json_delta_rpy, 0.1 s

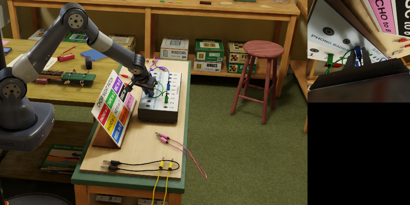R 571 326 100, 20 48 -86, -91 41 1, 21. Base. Camera 772 -1329 998, -9 86 -49, 99 12 2

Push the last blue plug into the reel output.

{"arm": {"position": {"x": -0.5, "y": -0.5, "z": 0.3}, "rotation": {"roll": -1.5, "pitch": 1.1, "yaw": -1.5}}}
